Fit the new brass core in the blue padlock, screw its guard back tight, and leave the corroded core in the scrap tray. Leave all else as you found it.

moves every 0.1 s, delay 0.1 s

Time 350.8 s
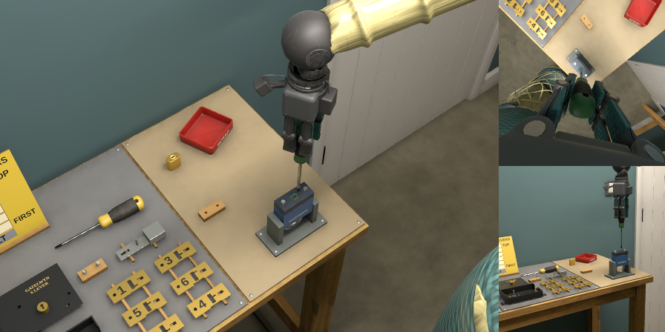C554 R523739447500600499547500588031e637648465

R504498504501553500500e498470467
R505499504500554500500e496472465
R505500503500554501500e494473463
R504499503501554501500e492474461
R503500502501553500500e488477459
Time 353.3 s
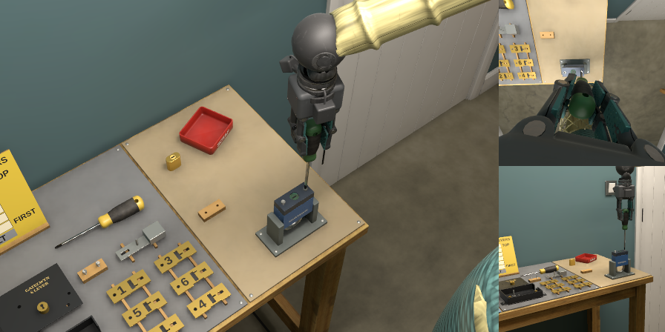C554 R527742449500600501585499553031e638640457

R500504500498442500500e509537540
R500505499498442500500e507537537
R500505500498443499500e505536534
R500505500498443499500e503536531
R500505500498444499500e502536528
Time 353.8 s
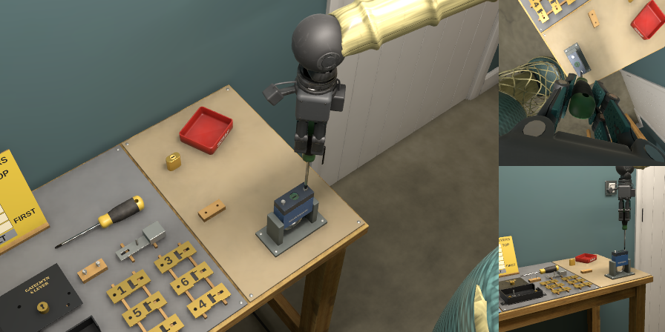C554 R527742449500600502503498600031e641654471

R500505500498445499500e502535525
R500505500498444499500e501534523
R500505500498444499500e500533521
R500505500498445499500e499532519
R501505500498446499500e498532518
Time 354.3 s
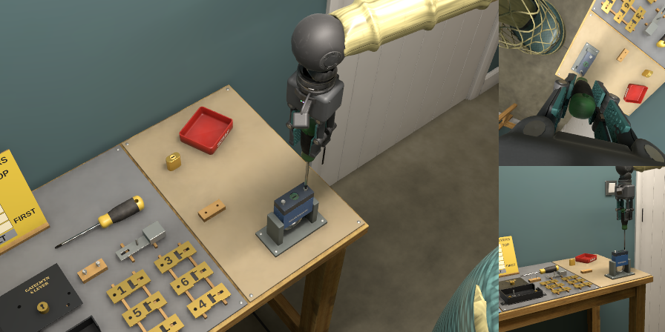C554 R527741450500600501415499552031e641670483

R501506499498447499500e498530516
R501506500498447499500e497529514
R500506500498447499500e496529513
R500506500498447499500e496529512
R500504500499452499500e496525510
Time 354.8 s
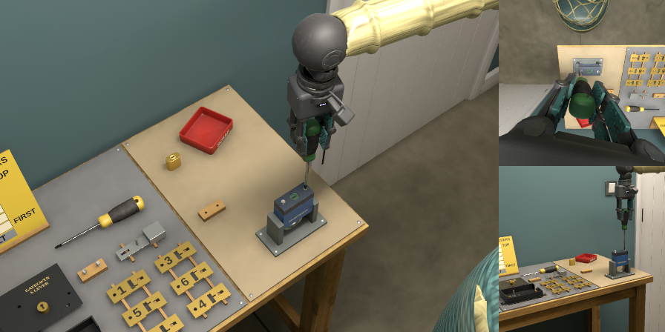C554 R527741449499600501410500456031e640684490

R501500500499471499500
R500495500499495499500
R501495500499523500500e502488495
R501496499500543500500e504481492
R500499500501550500500e504478491
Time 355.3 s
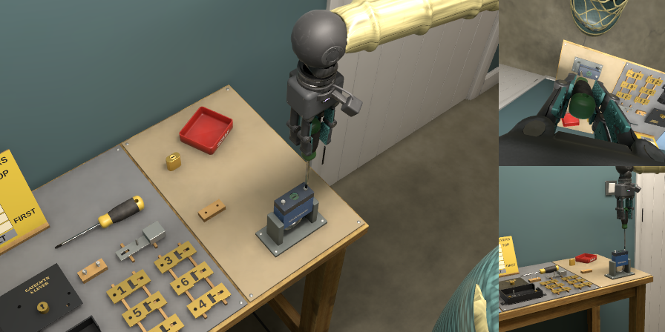C554 R527740449500600500410500455031e640685491

R499499500501552500500
R500499500500553500500e504474488
R501499499500554500500e504476488
R501499500501555500500e503474486
R500499500501555500500
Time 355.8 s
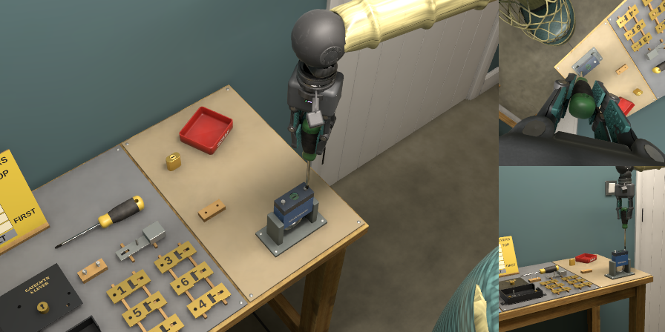C554 R527740449501600500415501553031e641671484

R499499499501554501500e502472482
R500499499501554501500
R501500500500555500500e500471479
R500499500500557500500e499471477
R500499500500557500500e498470474
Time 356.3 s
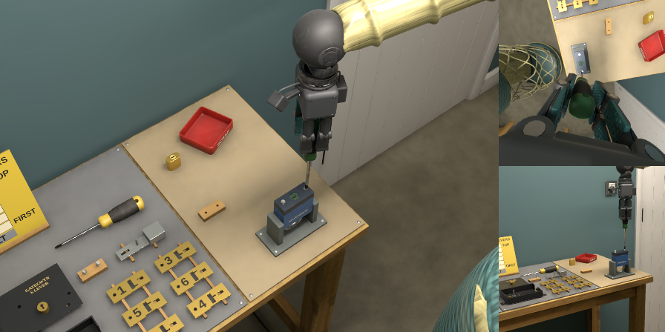C554 R527740449500600500505500600031e642655472

R500499500501557500500e497469471
R500498500501557500500
R500499499501557500500e494468466
R500499500501557501500
R500499500500557501500e490471462
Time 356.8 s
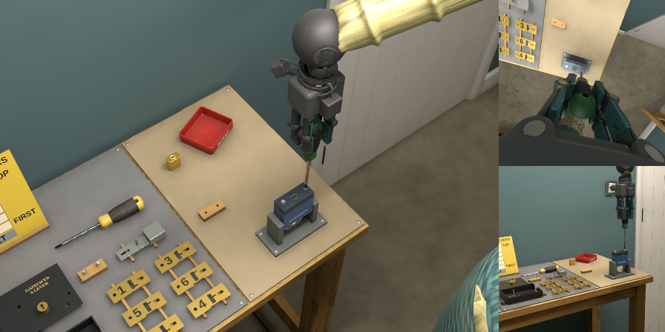C554 R527740449500600500591500542031e638637454

R500498500500557500500e489473460
R500499500501557500500
R500499499501557500500e484475453
R500498499500557500500
R501499500500547500500e484484460
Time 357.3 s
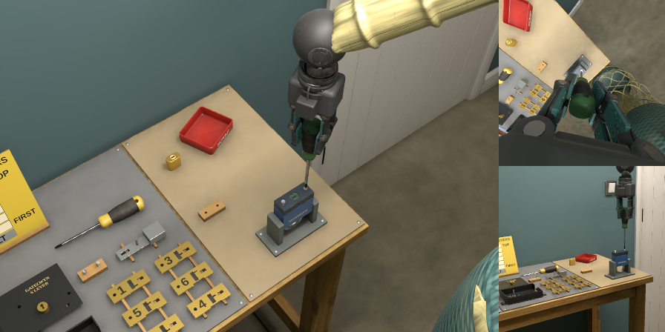C554 R527740449500600500585500447031e632626435

R500499500501526500500
R500500500501510500500
hold
hold
hold
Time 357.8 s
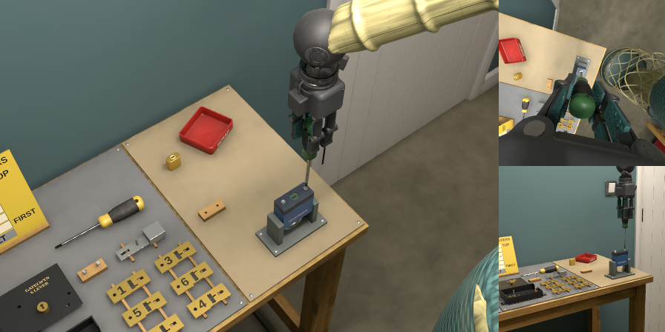C554 R527740449500600500561500421031e627621423

R499504500
R499509500500496500500
R500508500500475500500e508510526
R501503500499454500500e519517545
R501503501498444500500
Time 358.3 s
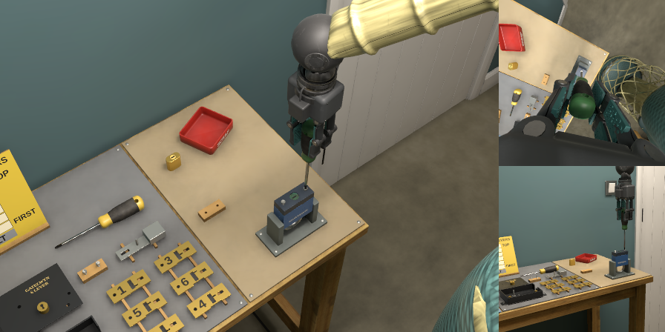C554 R527742449500600501585500447031e630625432

R500503502498441500500e519527553
R499503501499441500500e517531552
R499504500499442500500e515533549
R500504500498442500500e513534546
R500504500498441500500e511535543
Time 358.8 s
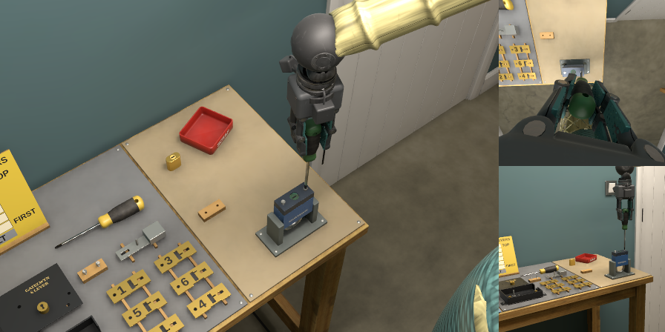C554 R527742449501600502591499542031e637636452

R500504500498441500500e509537541
R500504500498442500500e507537537
R500504500498443499500e505536533
R500505500498443499500e503536531
R500505500498444499500e502535528
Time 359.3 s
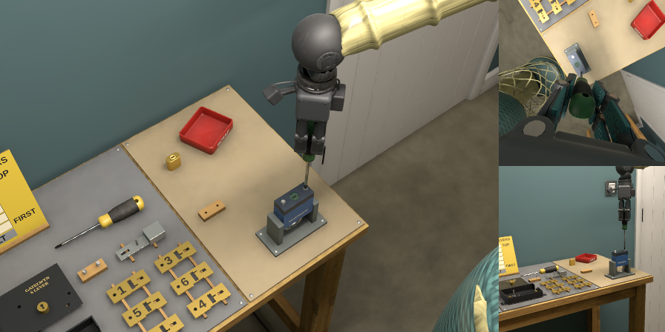C554 R527741449500600502503498600031e641653471

R500505500498444499500e501535525
R500505500498444499500e501534523
R500505500498445499500e500533522
R500505499498445499500e499532520
R500505499498446499500e499531517
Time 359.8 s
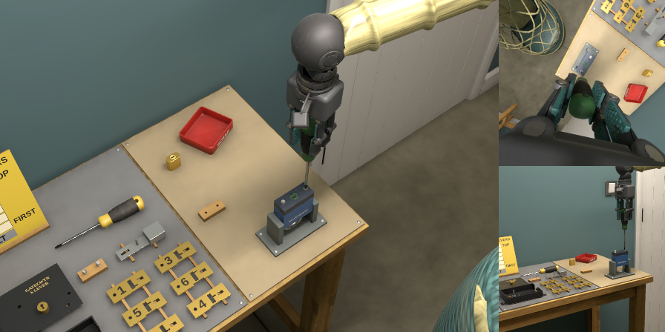C554 R527741449500600501410499543031e641673485

R501505500498447499500e498531516
R501505500498447499500e498531515
R500505500498446499500e497529513
R500505500498447499500e496528512
R500504500499452499500e497526511
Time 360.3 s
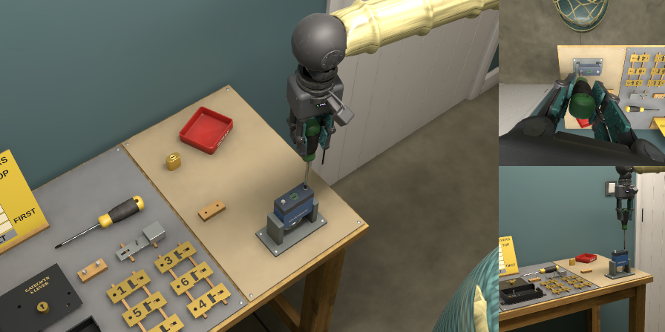C554 R527741449500600501410500456031e640684490

R501499500499471500500e499513505
R501495500499495500500
R500495500499523500500e502487495
R500497500500543500500e503480492
R500499499501551500500e504478491
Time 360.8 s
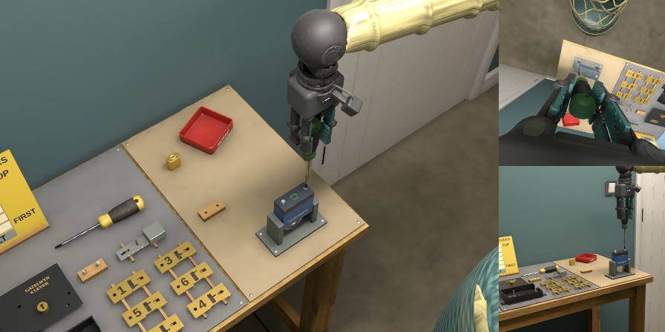C554 R527740450500600500415500447031e639687491

R500499500501552500500
R500499500500552500500e504474488
R500499499500553501500e504475487
R500499500501555500500e503473485
R501499500501555500500e502473484
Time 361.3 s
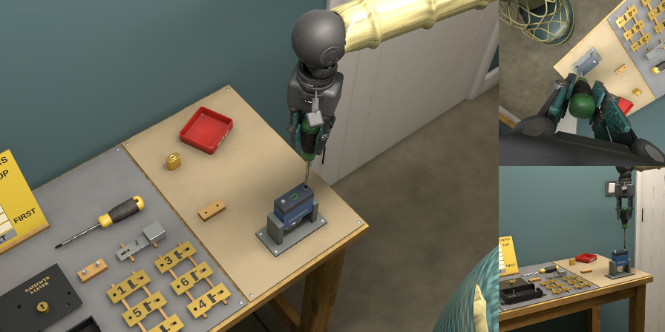C554 R527740449500600500410500544031e641674485

R500499499500554500500
R500499499500554500500e501471480
R500499500501556500500e500471479
R500499500501556500500
R500499500500556501500e498468473
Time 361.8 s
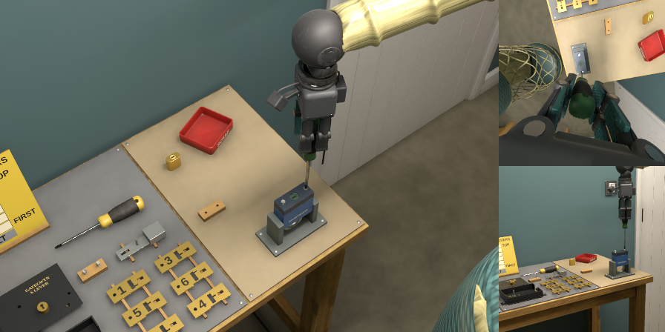C554 R527740449500600500504500600031e641654472

R500499500500558501500e497470472
R500499500501558500500e495470469
R500499499501557500500
R500498499500557500500e492469462
R500498499500557500500e490471462
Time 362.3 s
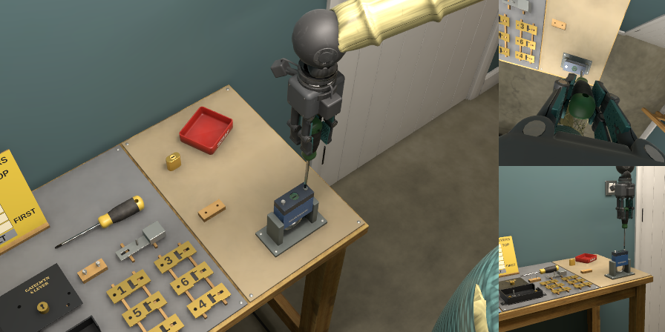C554 R527740449500600500591500541031e638637453

R500499500501557500500
R500499500501557500500e486473455
R500499499501557501500
R500499500501557501500e482479453
R500498500500547500500
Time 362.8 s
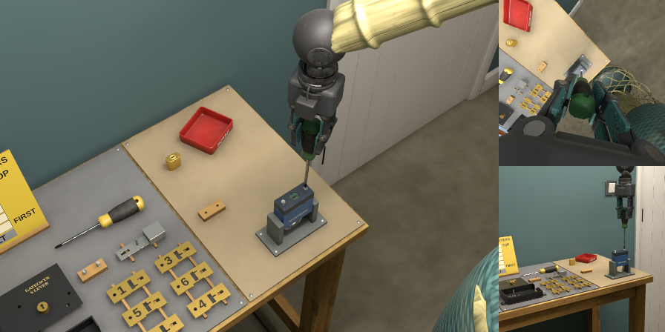C554 R527740449500600500585500447031e632625434

R500499500500526500500
R500500501500509500500
R501500500500502500500
hold
hold
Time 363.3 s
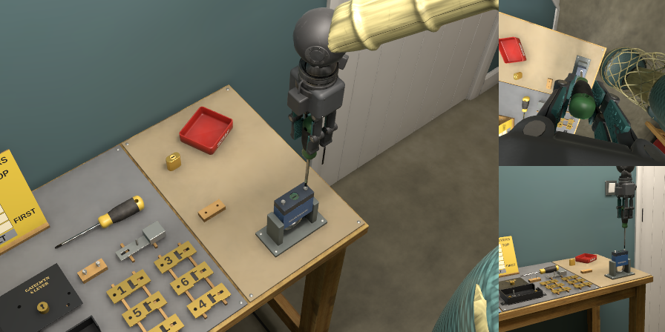C554 R527740449500600500561500421031e627621422

hold
R500505500
R500509500500496500500
R500507500500476500500e507510525
R500502500499454500500e518517544
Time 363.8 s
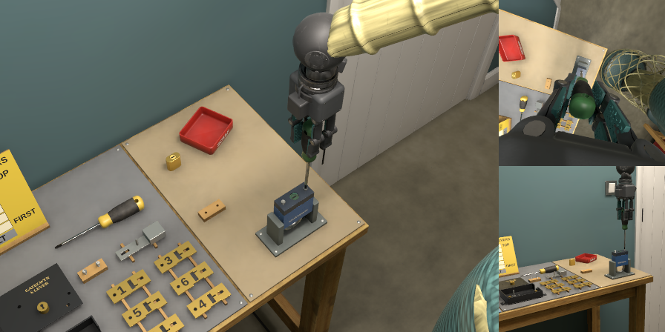C554 R527742449500600501567500425031e626621423

R501503502499444500500e521523552
R501503502498442500500
R500503501499441500500e517529550
R499503500499441500500
R499504500498442500500e512534546
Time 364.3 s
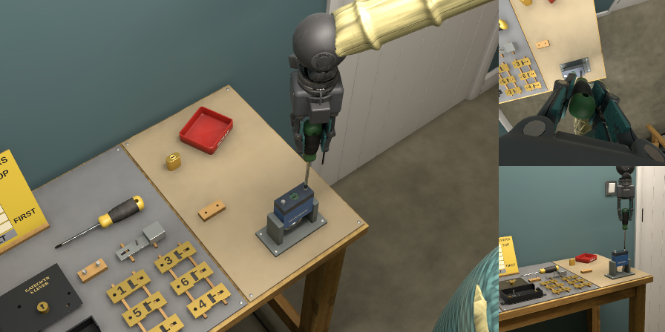C554 R527742449500600502594499533031e637635451

R499504500498442500500e511537545
R500504500498442500500e509537542
R500504500497442500500e508537538
R500504500497443499500e506537534
R500504500498443499500e504537531
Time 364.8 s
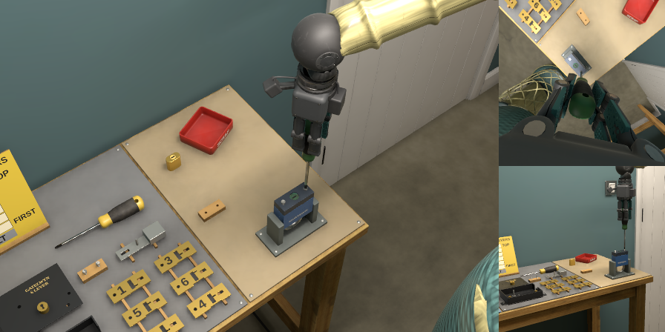C554 R527741449500600502525499597031e640649467

R500504499498444499500e503535528
R500505500498445499500e502534526
R500505500498445499500e501534524
R500505500498444499500e500533522
R500505499498445499500e499532519
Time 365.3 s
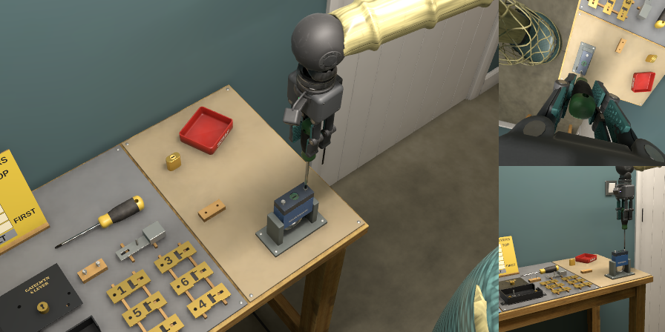C554 R527741450500600501428499569031e641666481

R501505499498446499500e499531517
R501505499498447499500e498531516
R501505500498447499500e497530515
R500505500498447499500e496530514
R500505500498447499500e496528512
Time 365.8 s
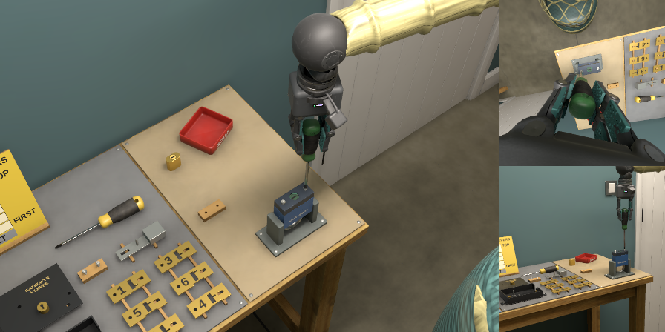C554 R527741449499600501406500465031e640684490

R500504500499452499500e496524509
R501499500499471499500
R501495500499495500500
R501494500499523500500e502488496
R500497500500543500500e502480492
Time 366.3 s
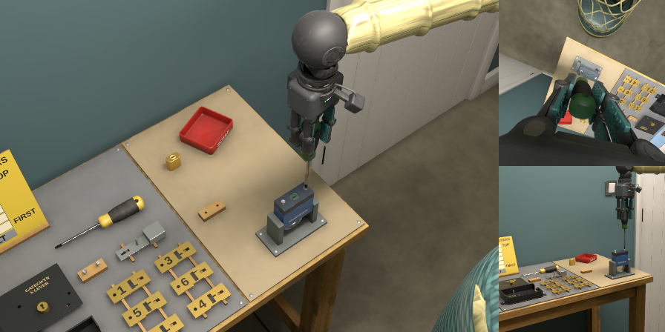C554 R527740450500600500420500440031e640687491

R499499499501551500500e503476490
R500499499501552500500
R500499500500553500500e504474488
R500499500500554501500e504476487
R500499500501554500500e503474485
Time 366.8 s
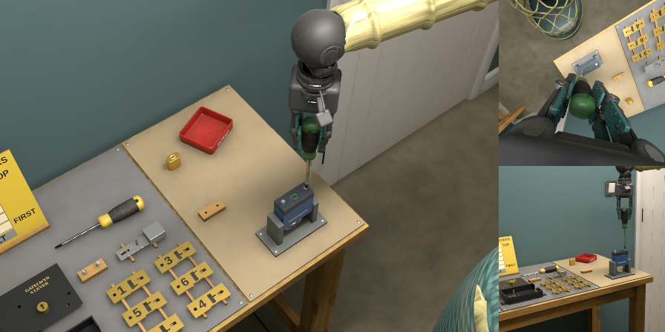C554 R527740449500600500403500525031e641676486

R501499500501554500500
R500499499500555500500e502471482
R500499499500555500500e501473482
R500499500501555500500
R500499500501556500500e499469476
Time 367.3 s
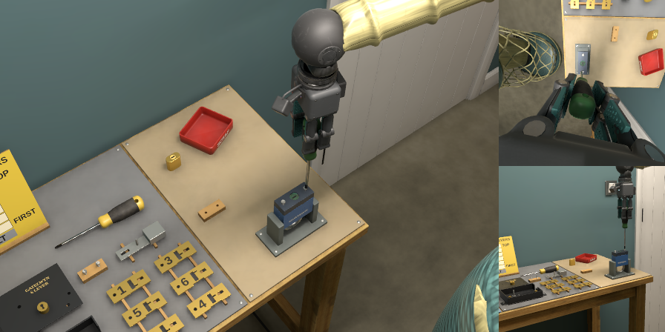C554 R527740449500600500473500596031e642661477

R500499499501556501500
R500499500500557501500e497470471
R500499500500557500500e495470469
R500499499500557500500e493470466
R500498499501557500500e492469463
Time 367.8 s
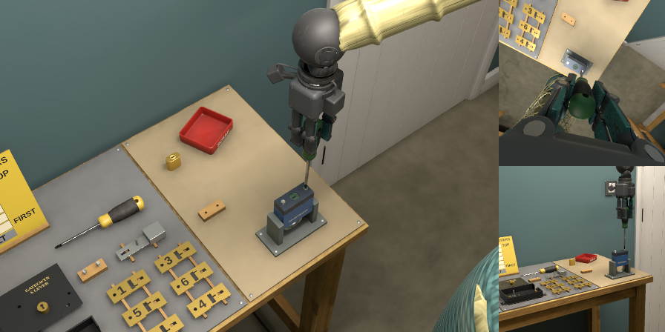C554 R527740449500600500580500560031e639640458

R500499499501557500500
R500499500501557500500e488472457
R500499500500557501500
R500499500500557501500e485476454
R501498500501557500500e481479452
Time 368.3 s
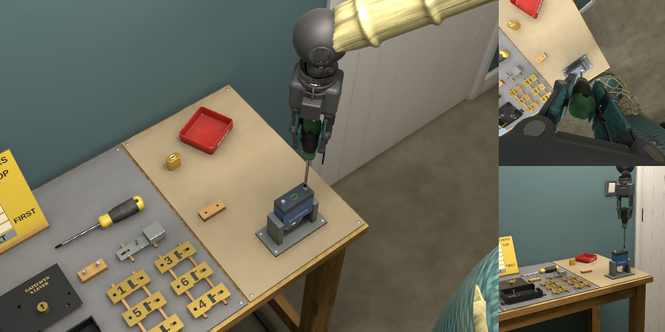C554 R527740449500600499590500456031e632625434

R500498500501547500500
R499499500500526500500
R500500501500510500500
hold
hold
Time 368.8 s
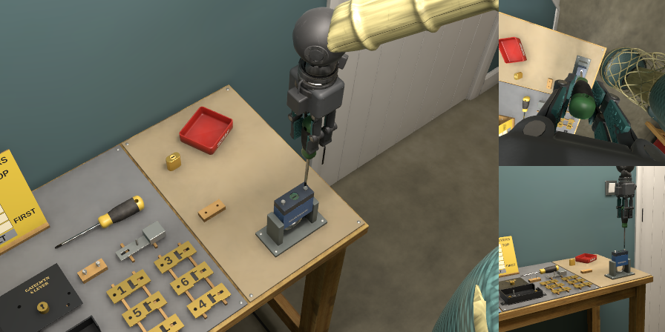C554 R527740449500600500560500420031e627621422

hold
hold
R500505499
R501509499500496500500
R501507500500475500500e508509526
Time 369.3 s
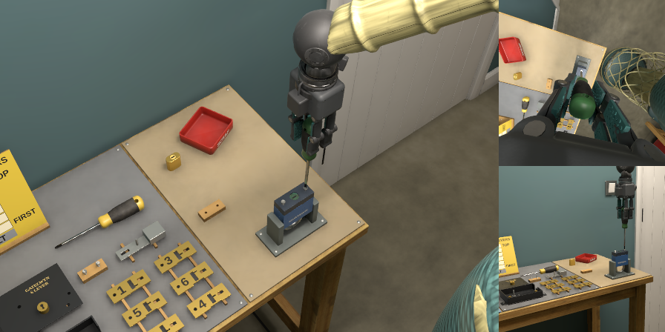C554 R527741449500600500561500421031e627621422

R500503500499453500500e518517545
R501503502499444500500e520523552
R500503502498442500500
R499503501499441500500e517529552
R499503500499442500500
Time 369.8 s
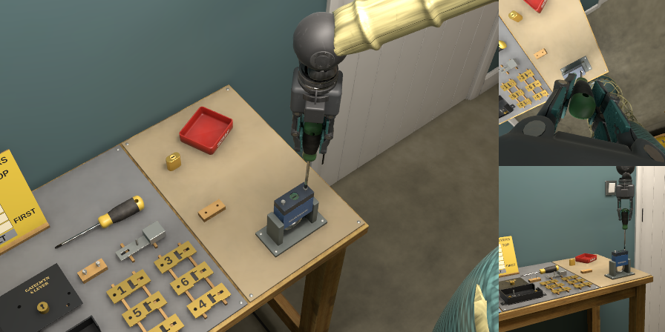C554 R527742449500600501600500500031e634629441

R500503500498442500500e513534547
R500504500498442500500
R500504500498441500500e509537542
R499504500498441499500e507539540
R499504500498443499500e505538535
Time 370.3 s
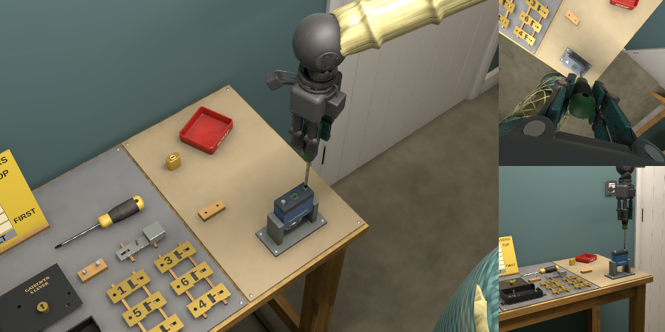C554 R527741449500600502545498589031e640645463

R500504500497444499500e504536531
R501504499498444500500e503535528
R501504499498445499500e502534526
R500505500498444499500e500534524
R500505500498444499500e499533521
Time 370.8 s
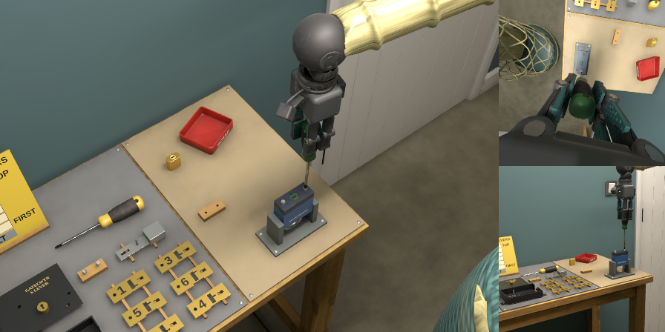C554 R527741450499600502436498576031e642666481

R500505499498445499500e498533519
R500505499498446499500e497532517
R500505499498447499500e497530516
R500505500498447499500e497530515
R501505500498447499500e496530514
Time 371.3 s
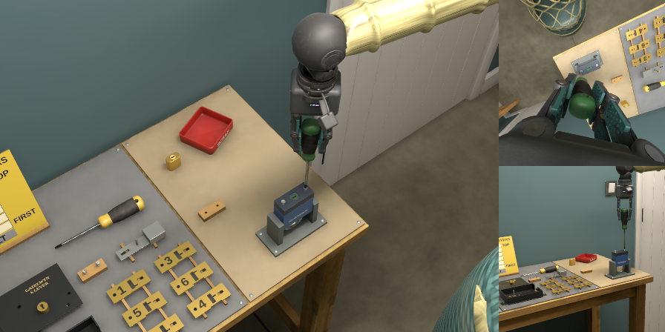C554 R527741449499600501401500485031e640680489

R501505500499447499500e496529512
R500504500499452499500e496525510
R500499500499471499500
R500495500499495499500
R500494499500523500500e502487495
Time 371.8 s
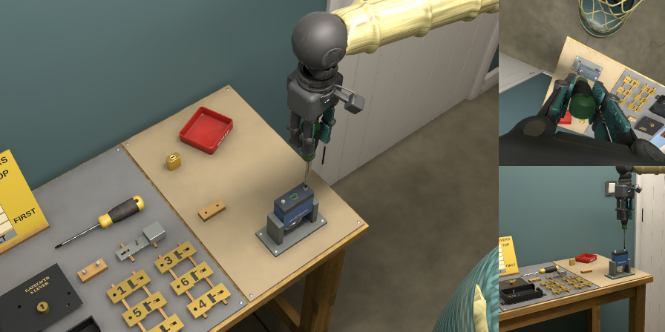C554 R527740450500600500429500430031e639689492

R500496499501543500500e503480492
R500499500500550500500e504476490
R500500500500552500500e504475489
R501499500500553500500
R501498499501553500500e504474486
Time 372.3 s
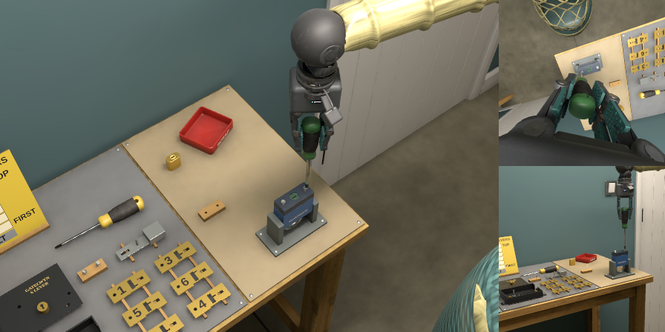C554 R527740449500600500400500504031e641679488

R500498499501554500500
R500500500501555500500e502472483
R500499500501555501500
R500499500501554501500e501472481
R500498499500555500500
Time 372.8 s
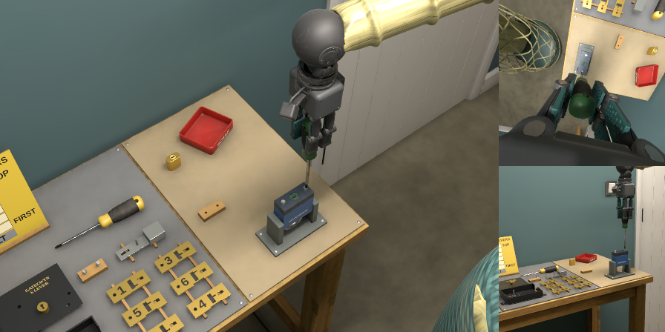C554 R527740449500600500453500588031e642663479

R500499499500556500500e498471476
R500499500500557500500
R500499500500557501500e496469471
R500499499501557501500e495469468
R500499499501557500500
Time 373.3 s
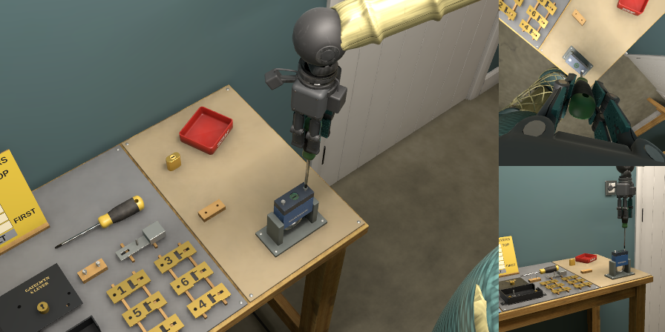C554 R527740449500600500565500576031e640643461

R500499500500557500500e491470462
R500498500500558500500e489472462
R500499500501558500500
R500499499501557500500e485474455
R500499498501557500500
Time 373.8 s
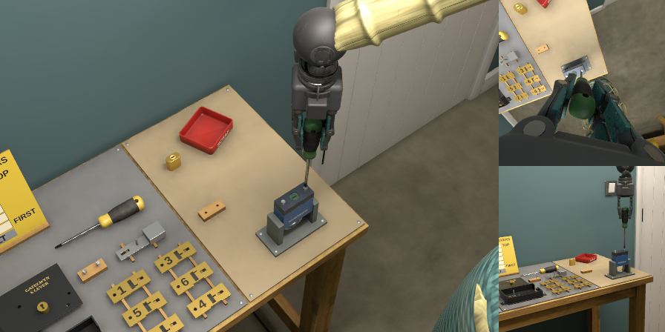C554 R527740449500600500599500487031e635630443

R500499500500557501500e482480452
R500499501500547501500
R500499500500526500500
R500499500501509500500
hold
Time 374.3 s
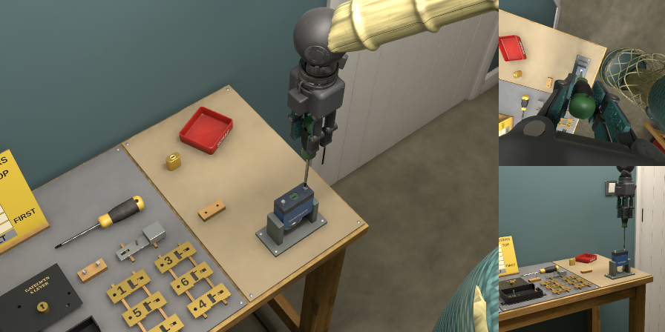C554 R527739449500600500561500421031e627621421

R501500500500500500500
hold
hold
R500505500e499502506
R500509500500496500500
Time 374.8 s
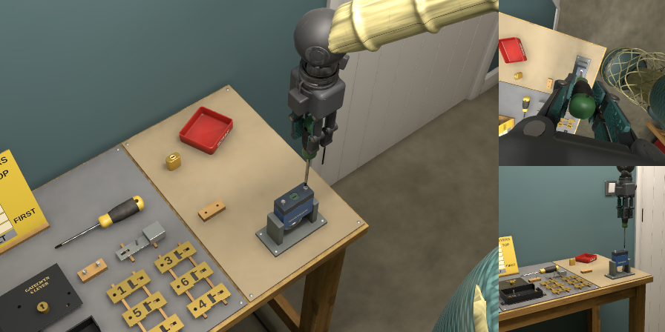C554 R527740449500600500561500421031e627620420

R500508500500476500500
R501503500499454499500e517516542
R501503501499444500500
R501503502498442500500e520527554
R499503501498441499500
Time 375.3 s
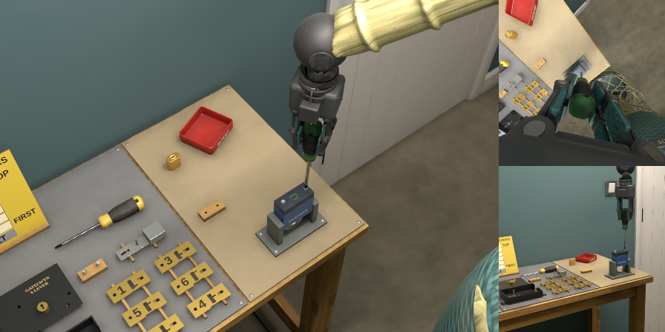C554 R527741449500600501597500477031e632626435

R499504500499441499500e514532550
R499504500498441500500e513534548
R500504500498442500500e512536545
R500504500498442500500e510537542
R500504500498441500500e507537538
